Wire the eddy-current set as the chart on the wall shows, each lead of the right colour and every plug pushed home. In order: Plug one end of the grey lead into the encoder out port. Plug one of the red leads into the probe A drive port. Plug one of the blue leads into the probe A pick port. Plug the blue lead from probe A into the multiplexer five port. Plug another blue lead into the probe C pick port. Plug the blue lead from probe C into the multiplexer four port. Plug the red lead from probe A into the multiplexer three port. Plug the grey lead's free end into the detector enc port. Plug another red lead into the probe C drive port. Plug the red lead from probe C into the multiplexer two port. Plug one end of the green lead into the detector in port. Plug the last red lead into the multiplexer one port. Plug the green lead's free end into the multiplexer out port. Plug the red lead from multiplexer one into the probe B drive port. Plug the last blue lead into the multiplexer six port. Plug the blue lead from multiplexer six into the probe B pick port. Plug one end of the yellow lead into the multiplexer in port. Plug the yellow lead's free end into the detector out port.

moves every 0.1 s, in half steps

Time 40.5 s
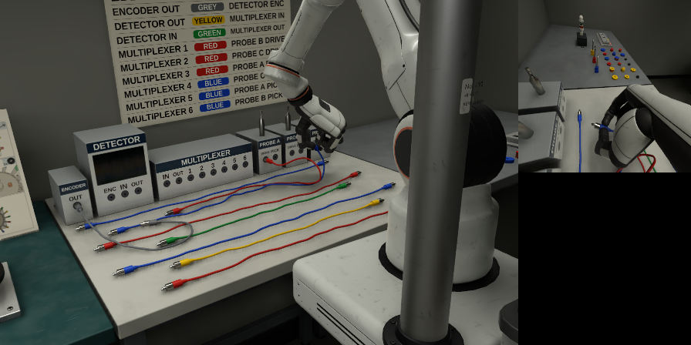C520 R533598568483592536598516506000t524551654i527577657m509564589r486561580l469559573e541480458

R453506469500466511500
R453512469500464511500
R455514473499464509500
R455520486499466509500
R458526502500468511500
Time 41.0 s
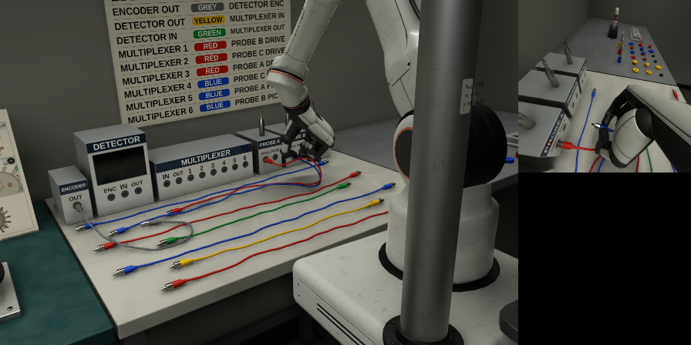C520 R520602561466590528591523535000t524551654i527577657m509564589r486561580l469559573e543475452

R468526517501472508500
R482520525500478506500
R492510516
hold
R503498501503500501500t502508496i501492496
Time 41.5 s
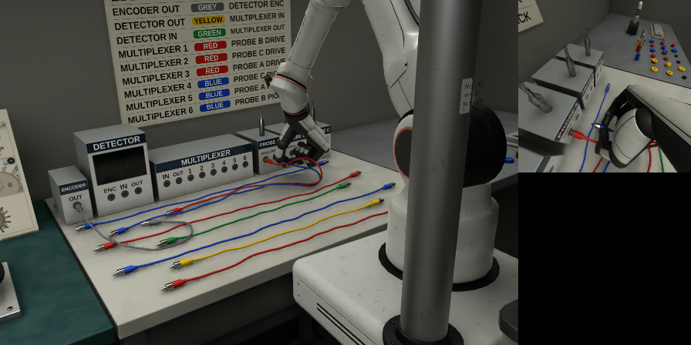C520 R514607565458588522583527549000t524551654i527577657m509564589r486561580l469559573e543477456

Rt502505498i501495498l500500499
hold
R501498502i501495498l501500500
R492500518497500499500t501505498m500499501l501500501
R486502534r500499500
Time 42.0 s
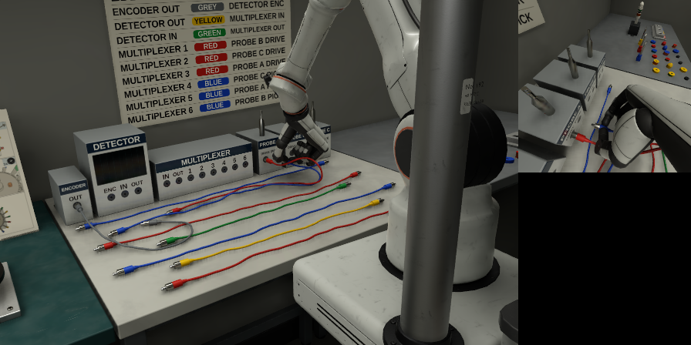C520 R513607567458588522583527549000t525550655i527577657m509564589r486561580l469559572e542478457

R482500535497500499500
R483498528t501506498
R487496520t501505498r500500499
R492498512
R494496507r499500500
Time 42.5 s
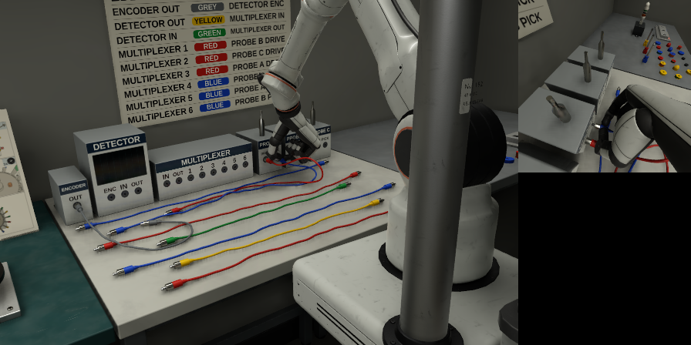C520 R509608574459589520583528549000t525550655i527577657m509563590r486561580l469559573e540483462

R496496506
Ri501494497
Rt502506497
Rt502507497i501493496m500501499r500501499
R498496501t502508496i501492495
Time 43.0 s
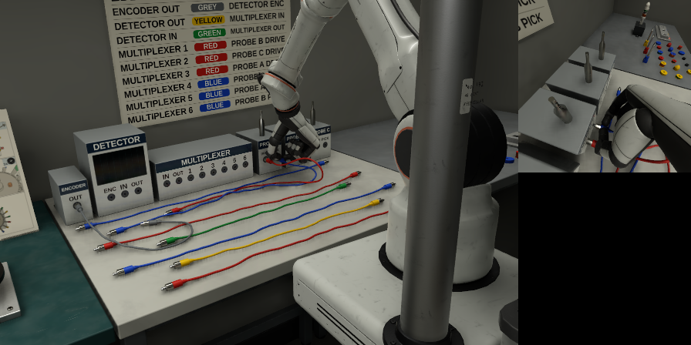C520 R509607575459589520583528549000t525550655i526577657m509564589r485561580l469559573e540484462

Rt502511495i502489494
R497496503t503517492i503484491m500499501r500500501
R495496504t504519490i504482489r500499500
R494494507t503519490i502481488r500500499
R491492506i500480487m500501499
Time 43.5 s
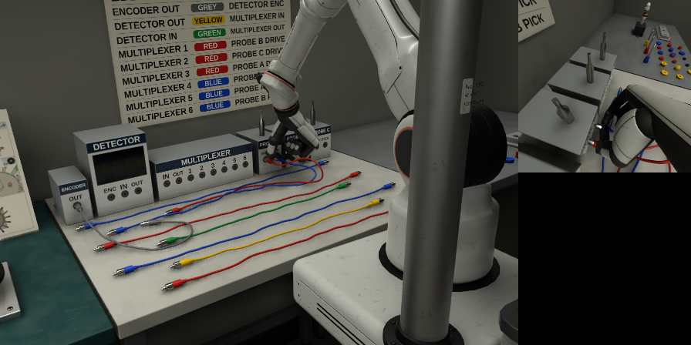C520 R508607575459589520583528549000t523552654i527577658m509563590r486561580l469559573e539484462

Rt505519491l500500499
hold
hold
R493496505
R492496507
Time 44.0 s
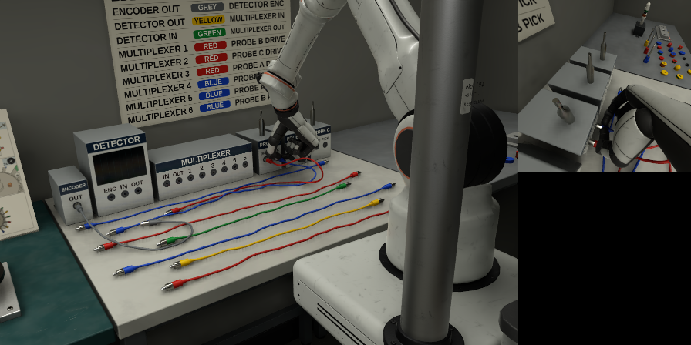C520 R508607576459589520583528548000t523552655i527577658m509564589r486561579l468559572e539484463

R491494510
R490494513
R488494513
R489494511
Rt507518491
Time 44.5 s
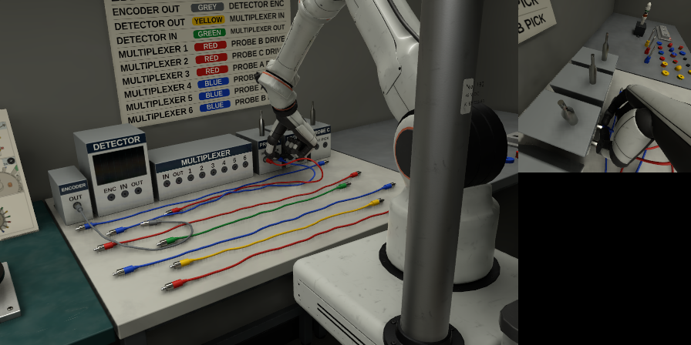C520 R507607577459589520583528548000t523552655i527577658m509564589r486561579l468559572e539485463

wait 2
R493496505t504510496i501490495
R495496504t499500500i500499500
R496496502t500499500i500501500
R497496499t500498500i500502500
R502494495t500497500i500502500
